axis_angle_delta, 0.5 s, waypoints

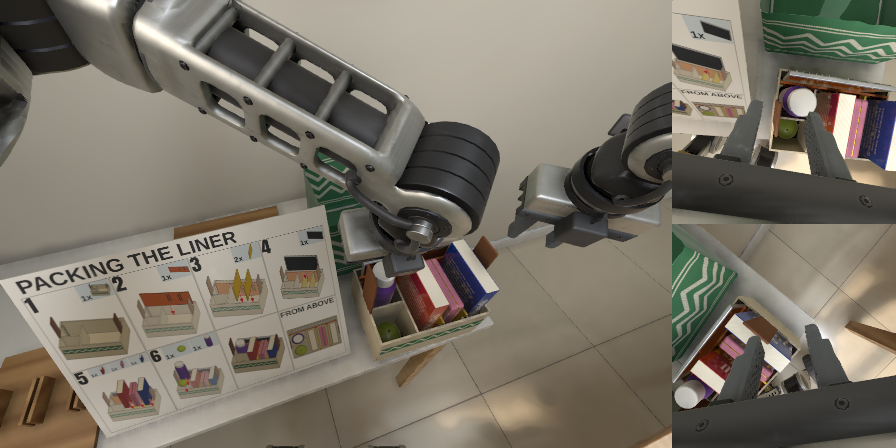R 361 -282 262, 28 -11 -95, -36 -93 0, 40. L 335 -55 255, 37 7 -93, 19 -98 0, 40. Base. Head 0 50. Camera 117 0 574, 64 0 -77, 0 -100 0

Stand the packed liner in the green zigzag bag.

right position: 2.5 3.2 -0.3; rotation: 0.00 -0.11 0.99 35.6
left position: -0.2 0.2 0.3; rotation: 0.01 0.00 1.00 4.3
base: 0.0 0.0 0.0
